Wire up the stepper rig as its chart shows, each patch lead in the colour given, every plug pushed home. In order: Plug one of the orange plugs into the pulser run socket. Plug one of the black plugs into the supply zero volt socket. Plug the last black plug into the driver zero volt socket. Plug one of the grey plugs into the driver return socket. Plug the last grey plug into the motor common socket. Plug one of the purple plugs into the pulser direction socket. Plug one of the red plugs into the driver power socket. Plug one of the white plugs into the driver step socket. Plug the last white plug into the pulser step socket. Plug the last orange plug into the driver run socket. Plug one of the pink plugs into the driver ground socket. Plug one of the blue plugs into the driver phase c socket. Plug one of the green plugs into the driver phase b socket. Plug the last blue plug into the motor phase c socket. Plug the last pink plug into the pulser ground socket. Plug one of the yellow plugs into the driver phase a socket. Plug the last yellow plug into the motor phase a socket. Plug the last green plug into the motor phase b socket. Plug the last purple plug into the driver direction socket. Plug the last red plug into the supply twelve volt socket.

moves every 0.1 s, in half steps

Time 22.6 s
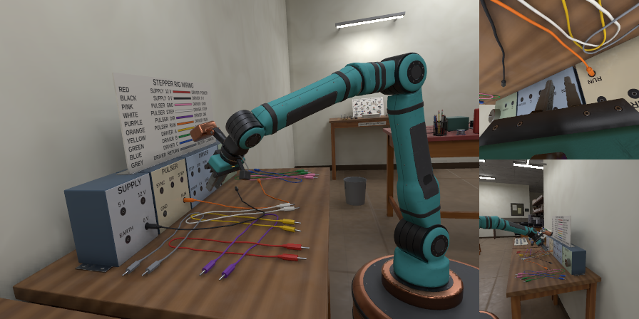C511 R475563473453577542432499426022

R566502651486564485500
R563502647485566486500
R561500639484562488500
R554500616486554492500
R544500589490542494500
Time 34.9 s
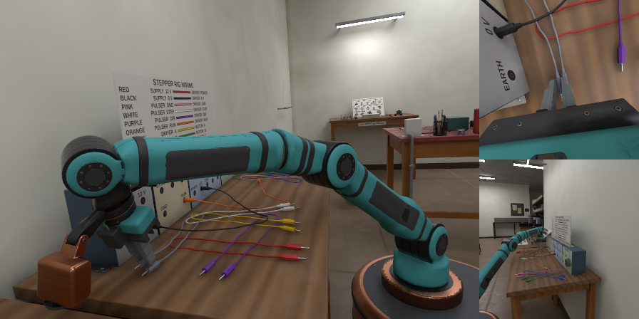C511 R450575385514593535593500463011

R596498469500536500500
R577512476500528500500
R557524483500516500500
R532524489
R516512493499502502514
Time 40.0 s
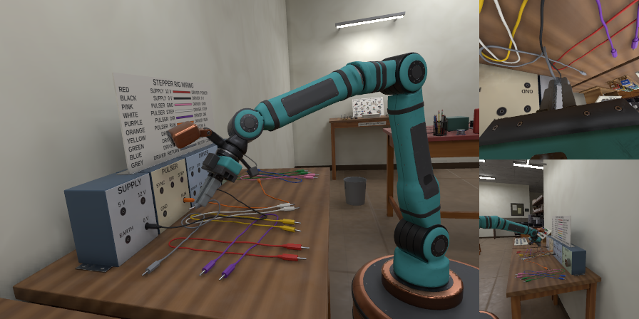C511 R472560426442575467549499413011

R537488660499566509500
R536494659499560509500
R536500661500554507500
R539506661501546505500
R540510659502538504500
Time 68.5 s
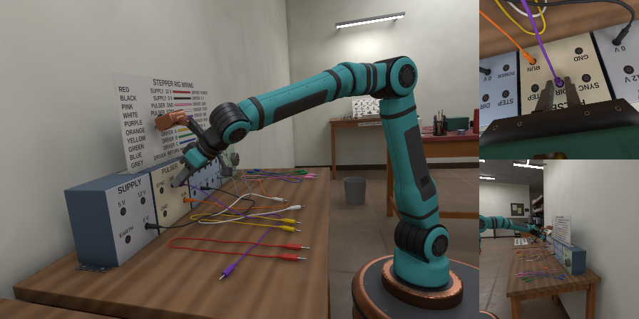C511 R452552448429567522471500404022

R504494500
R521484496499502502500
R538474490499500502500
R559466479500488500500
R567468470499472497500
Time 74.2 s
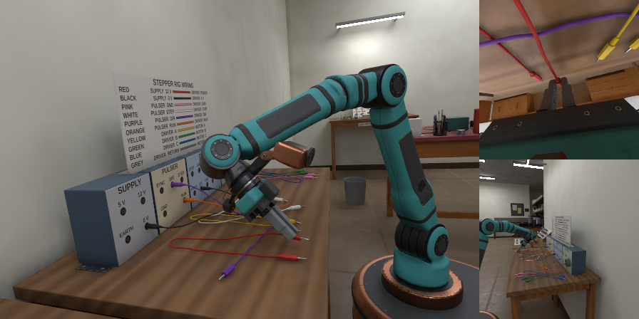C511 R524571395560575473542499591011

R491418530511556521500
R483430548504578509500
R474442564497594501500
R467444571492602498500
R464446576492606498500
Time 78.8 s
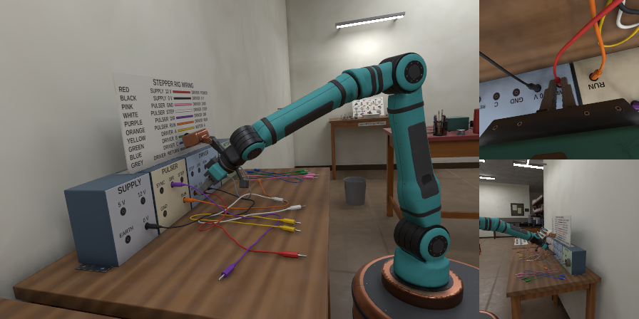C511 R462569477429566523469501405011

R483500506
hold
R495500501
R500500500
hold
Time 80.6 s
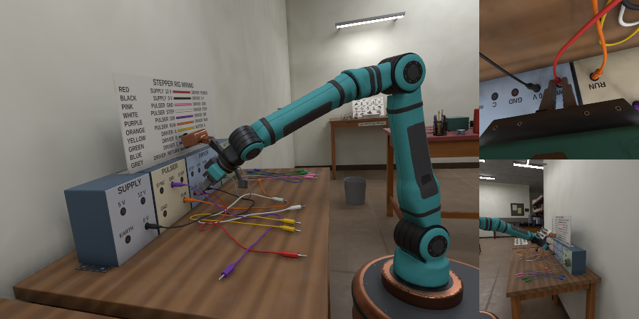C511 R461569477429566523470501405023

hold
hold
R506494501
R521486496
R538478490500496500500
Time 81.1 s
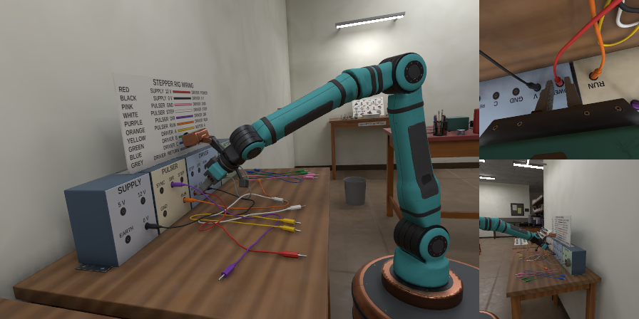C511 R463568477429566523470501405022

R555468482498486499500
R560468478499472495500
R551476477498460492500
R536488479499454490500
R526496480499450490500
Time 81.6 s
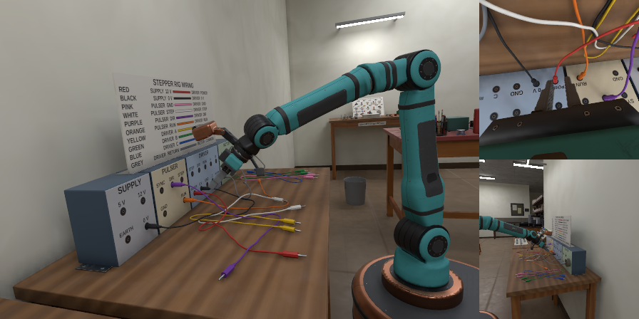C511 R473563472429570505494501400022

R522498483499450490500
R524498484499448490500
R524500484501448491500
R524500484501446491500
R527500481502442489500
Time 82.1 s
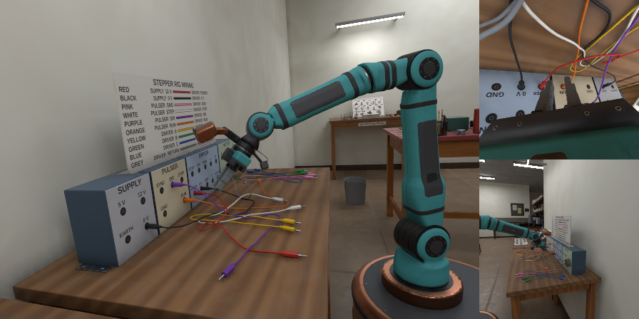C511 R478564469438575478534501406022

R533498480504432489500
R539498477505422487500
R547498477510408487500
R551502477514398485500
R554500479517392487500
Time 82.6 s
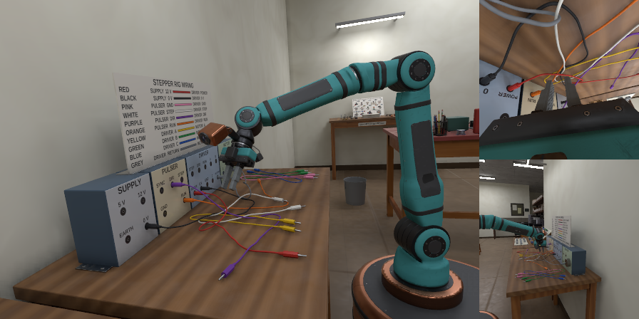C511 R487564464469583453584502446022

R556502484519390488500
R557500487519390492500
R557500490520390493500
R559500491522390499500
R559500491522390502500
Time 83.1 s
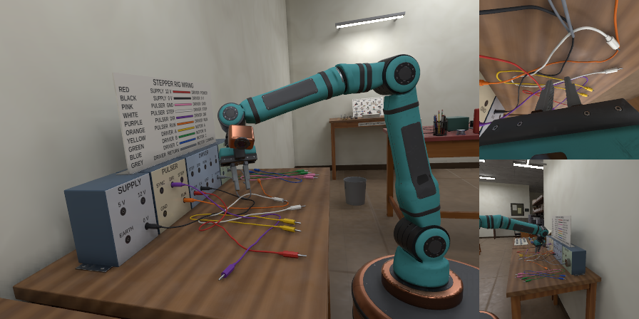C511 R499565461510591459596502528022

R565500488520390505500
R570502484521390508500
R582502479518390513500
R592500475515390514500
R600498473511394516500
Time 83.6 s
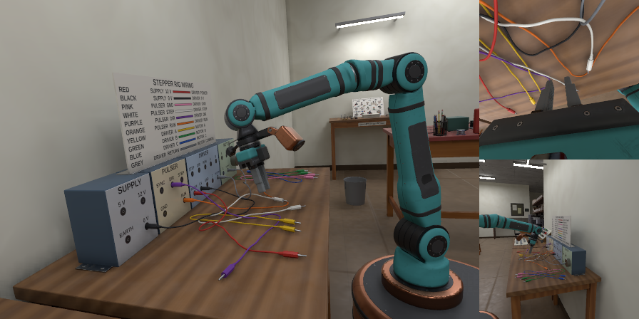C511 R516565456524596488542501591022

R597498470509402517500
R584498473505420515500
R564498478504438509500
R538500488501462505500
R520498493501482503500
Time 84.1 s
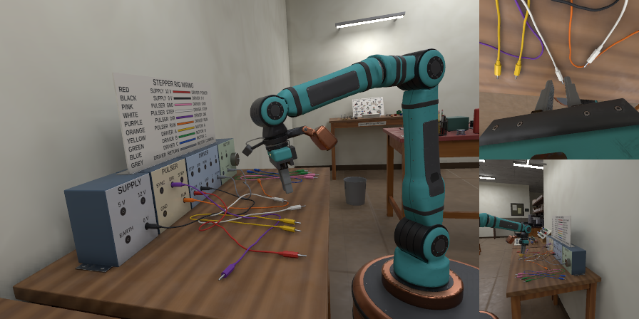C511 R531566451517598502491500600022

hold
hold
R502496501500500500500
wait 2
R507512500501498487500
R514528499502498473500
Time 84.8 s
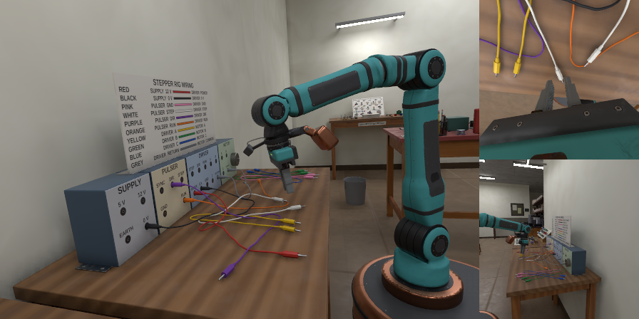C511 R532566451519598502489500599022

R519550500505496456500
R522558502507496449500
R521556501505496456500
R515544502503496472500
R511524502
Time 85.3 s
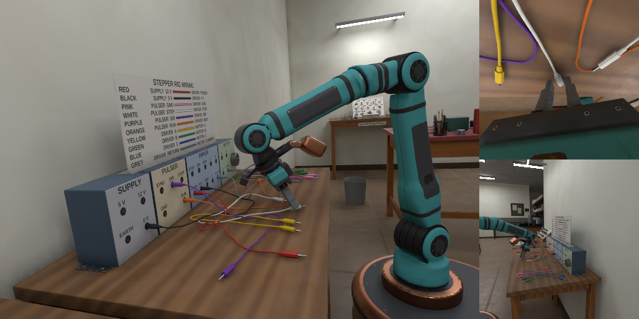C511 R535578451548588507486500599022

R507508500500500496494
hold
R503498499500502500500
R503498499501512498500
R504498498500526496500
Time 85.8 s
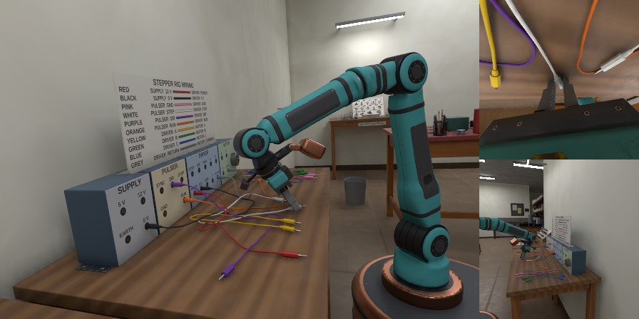C511 R536579451550586506488500599016

R503498495500542488500
R502496492498552480500
R502496492495554469500
R502496492493550465500
R503496495490540466500
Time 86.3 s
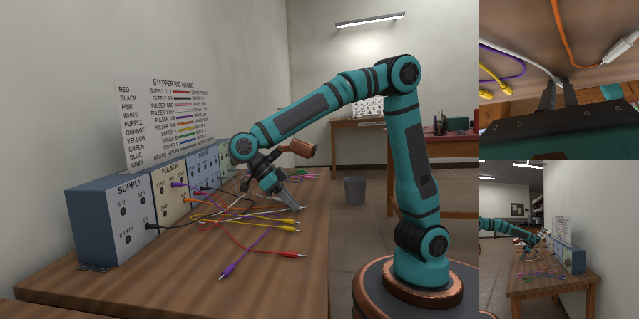C511 R536579450562577485524500597016

R502496497490530473500
R503498499494516483500
R503498499498508492492
R503498499499502497492
R503498499500500500488
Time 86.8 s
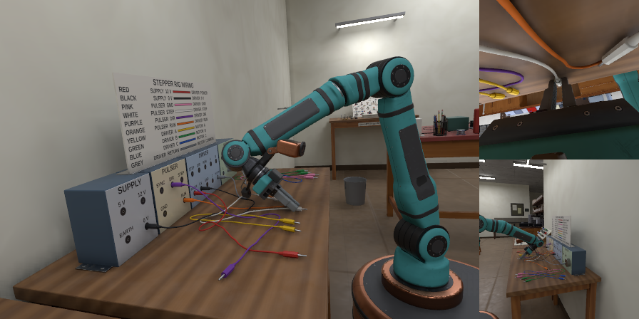C511 R536578449569567472538499593012

R504498500499500502500
hold
hold
R502498501
hold
hold
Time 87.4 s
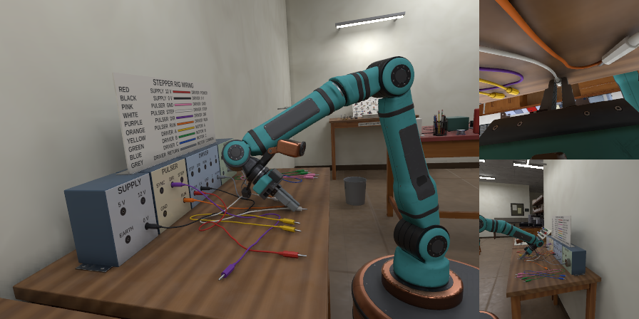C511 R536578449569567472538500593011

R503480499505504508500
R503460499507508516500
R500436500512516526500
R489426503513526529500
R462430512513546522500
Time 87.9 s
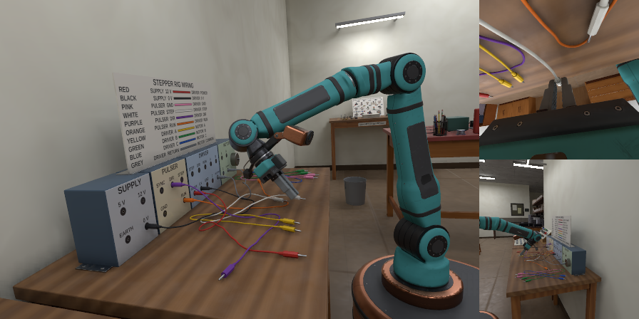C511 R535568449555578470548499588011

R432444520507564511500
R404458529501584503500
R393466531496596500500
R395472531493602500500
R406478528491604499500
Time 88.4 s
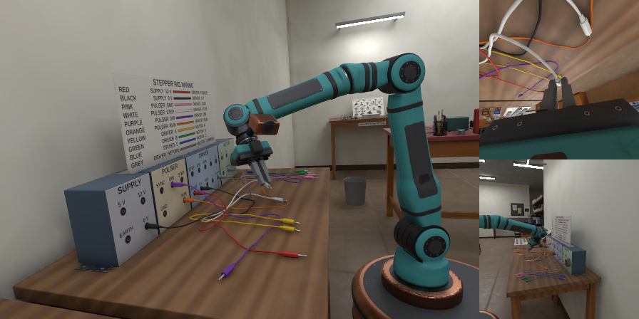C511 R513559455524579443592499538011

R418484521492604502500
R428484520492604502500
R436486518492604505500
R440486522492606505500
R443488524493606508500
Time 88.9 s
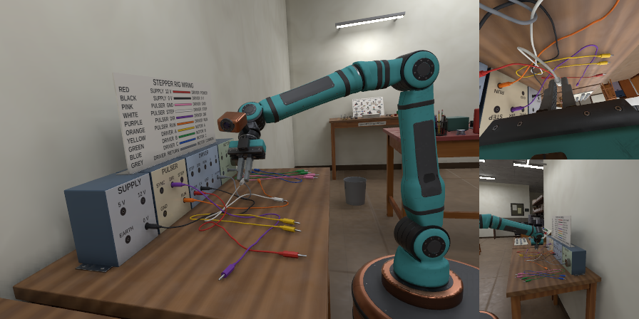C511 R497557459475575439592499460011

R447488527495604509500
R452490525497596510500
R459490526498588508500
R465490523498578508500
R471492522499568506500
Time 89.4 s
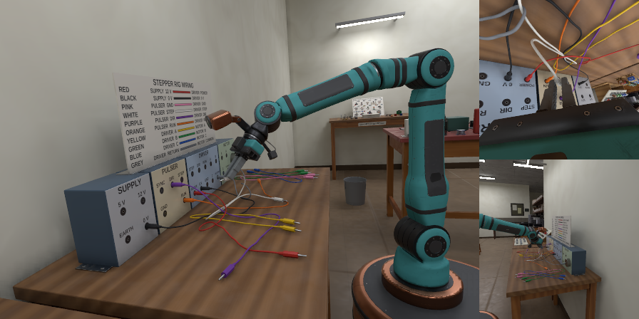C511 R487555465438571468545499411011

R475492518500558507500
R478492517501554505500
R478492517501554505500
R478492517500554504500
R478492517501552505500
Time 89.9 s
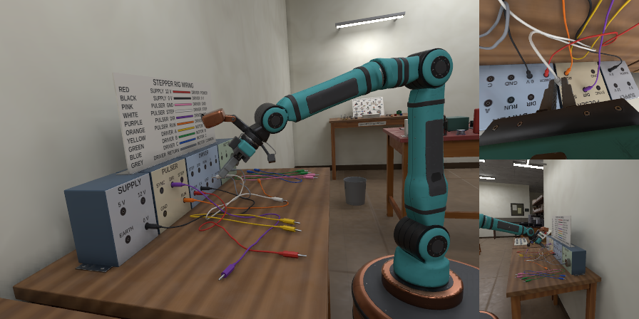C511 R481554469428569496504499400011

R479492520501552505500
R467494524501552505500
R453496528502548504500
R445502525503534502500
R448504520
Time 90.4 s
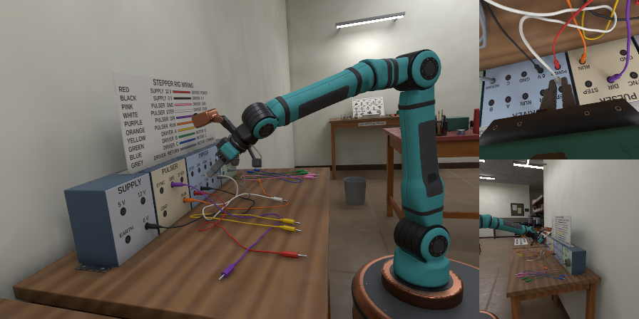C511 R471554474429567522471500404011

R466500514
hold
R498496503499500502500
hold
hold
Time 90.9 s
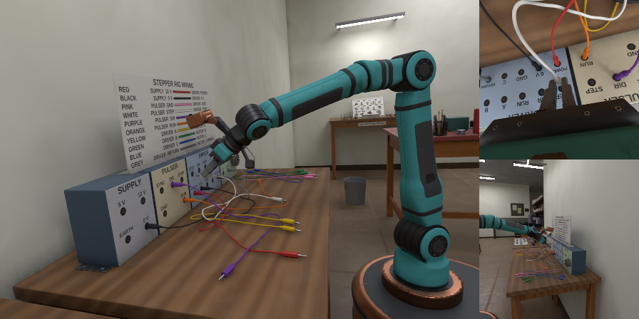C511 R468554475429567522470500405011

hold
R498492503
R492486505501498498500
R487486506
R485492505
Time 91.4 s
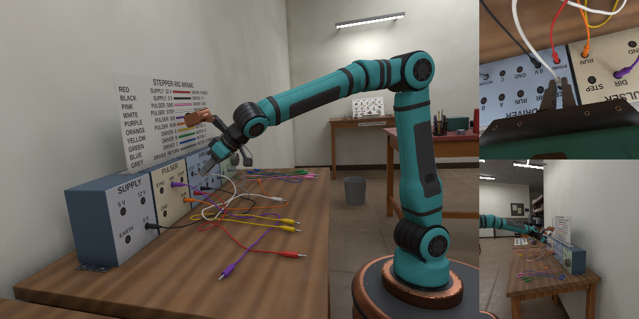C511 R466552476429567522471501404011

R487496506
R487498506
hold
hold
hold
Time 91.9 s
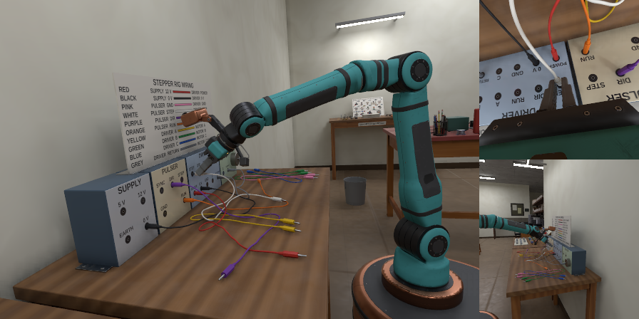C511 R464552477429567522471501404011

hold
R492500505
R484500507
R476500509
R478498510
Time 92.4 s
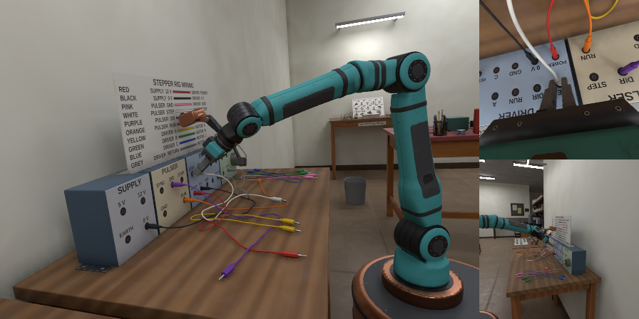C511 R461552478430567522471501404011

R481498508
R490498506499500502500
R495498504
R499498502
R502498501
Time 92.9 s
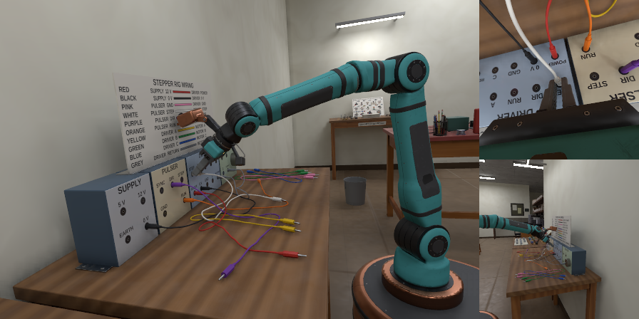C511 R461552478430568521471500404011

hold
hold
R503496499500500500500
hold
hold
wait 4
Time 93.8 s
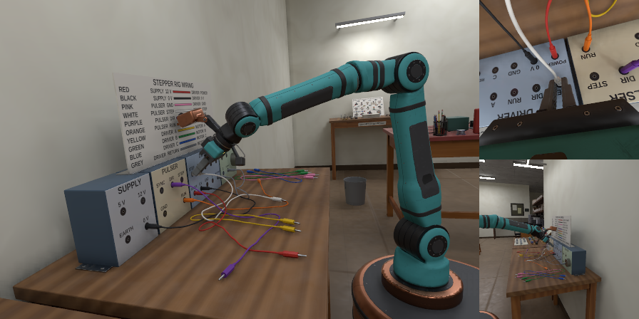C511 R461552478430568522471500404011

hold
R503496499500500500515
R503496499500500500511
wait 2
R507494500
R524486495501500503500
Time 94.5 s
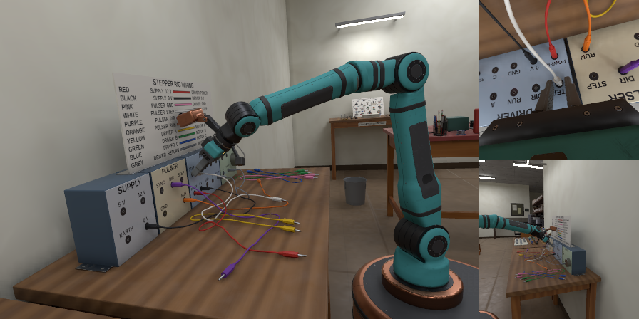C511 R461552477430568522471500404022

R541476490501498503500
R560466482500488500500
R565466476499474497500
R559476479499458495500
R547490484498448492500
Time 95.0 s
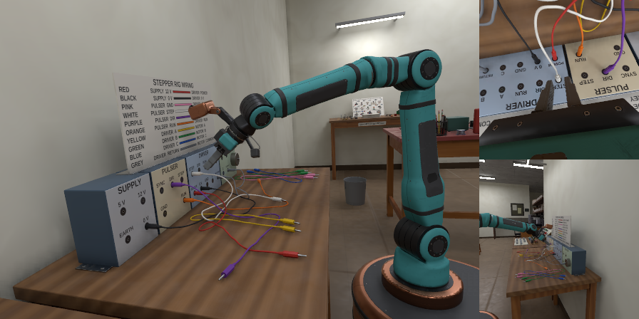C511 R472547474428568513484501401022

R538496488498444492500
R535500488500442493500
R534500490500442493500
R532498489501440494500
R536498491500436493500
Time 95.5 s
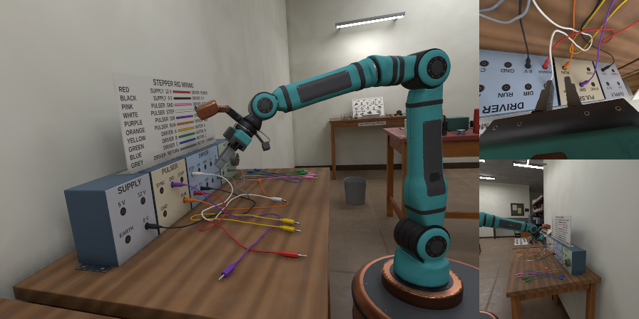C511 R480547471434573482527501404022

R541498490501430494500
R548498489502422492500
R554500488505412491500
R563502489508402491500
R568502492510394492500
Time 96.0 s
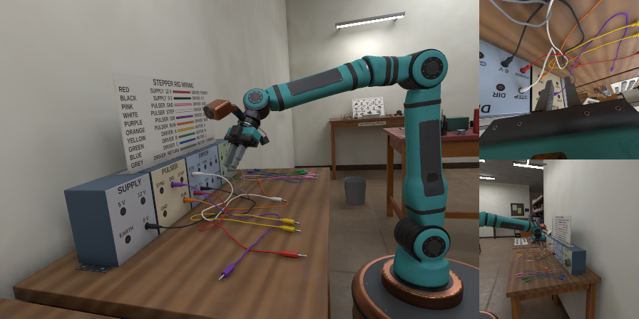C511 R490548469459578452578502437022

R571502494510392492500
R573508499511390493500
R573516502513390494500
R577530508514390497500
R579540517514392499500
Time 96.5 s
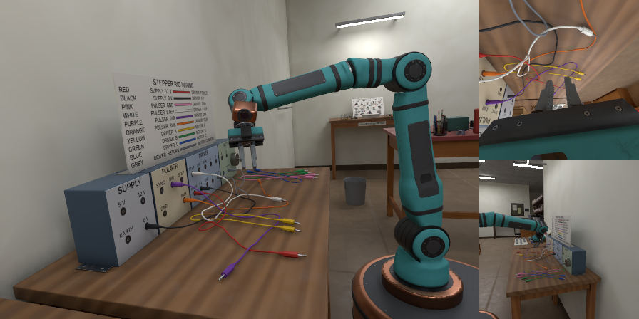C511 R506551468507584446599502516022

R577550523513396501500
R574556528512402503500
R561554527509418501500
R547546523507438500500
R528528515505462499500
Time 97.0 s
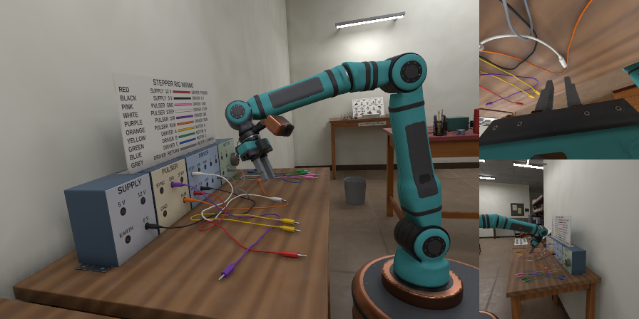C511 R520562473535588468566502575022

R514514508504482500500
hold
hold
hold
R508512498493498489500
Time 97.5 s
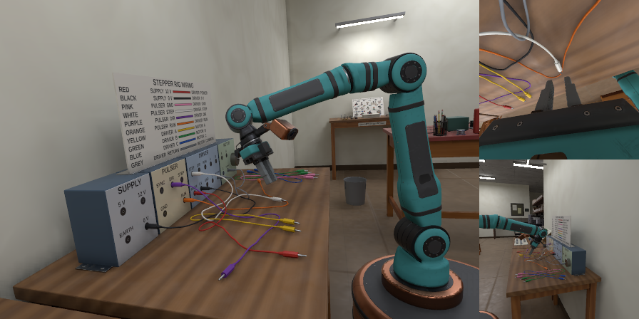C511 R522565474538588472559500581022

R512528496485498479500
R516548493475496464500
R519556492469496458500
R515552495475496464500
R511542497484498476500
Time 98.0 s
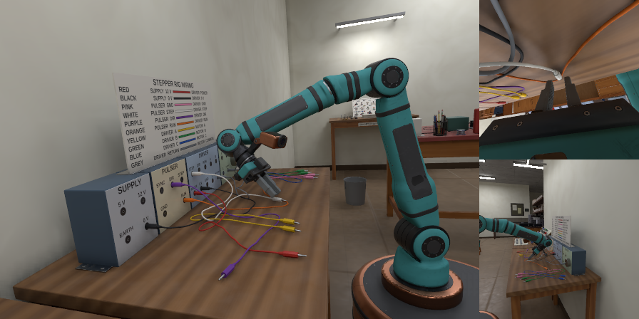C511 R525575473559569459557500582022

R508522498
R504508500498500496478
R503500502
hold
hold
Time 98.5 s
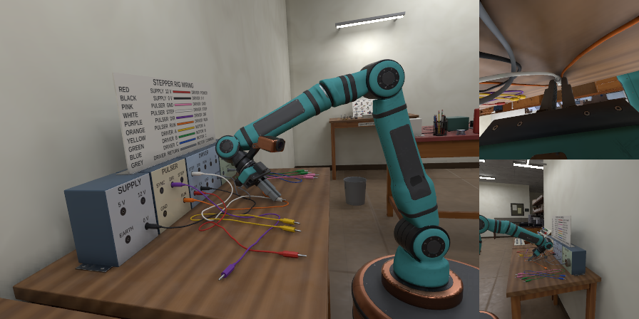C511 R525578473561567458557500582011

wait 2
R503480499505504508500
R502460497510508515500
R500430493518518525500
R492414490520530526500
R474412482517554519500
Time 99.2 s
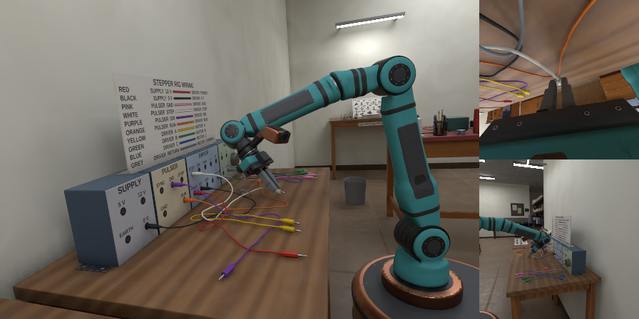C511 R524568472549577459565499576011

R456422476507574509500
R441434470499592502500
R432438469494600499500
R429438467491604499500
R428438469490604501500
